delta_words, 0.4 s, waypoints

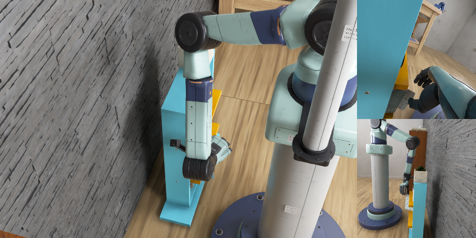R 81 1274 1030, -5 92 40, 61 -29 74, 41, tips 15 19 124, 21 75 126, 4 75 126, -12 75 122, -28 78 109. Camera 1608, -1 73 68, 100 2 0

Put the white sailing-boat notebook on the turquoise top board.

R left 4 down 53 away 16 tipaway 0 close 1t500500500i500500500m500500500r500500500l500500500
